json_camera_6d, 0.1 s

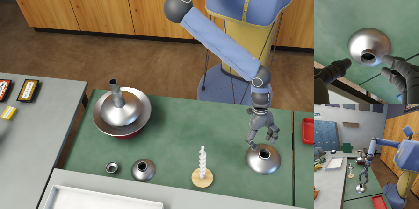R 477 174 1608, 20 80 57, 88 -40 26, 67, tips 0 -46 176, 15 44 178, -15 44 178. Base. Camera 1560, -10 -58 -81
{"arm": {"position": [0.477, 0.174, 1.608], "rotation": [-0.440, -0.449, 0.778, 0.877, -0.403, 0.263], "gripper": 0.067, "thumb": [0.000, -0.046, 0.176], "index": [0.015, 0.044, 0.178], "middle": [-0.015, 0.044, 0.178]}, "base": [0.000, 0.000, 0.000]}

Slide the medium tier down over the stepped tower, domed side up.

{"arm": {"position": [0.495, 0.190, 1.617], "rotation": [-0.452, -0.433, 0.780, 0.869, -0.413, 0.274], "gripper": 0.067, "thumb": [0.000, -0.045, 0.176], "index": [0.015, 0.044, 0.178], "middle": [-0.015, 0.044, 0.178]}, "base": [0.000, 0.000, 0.000]}
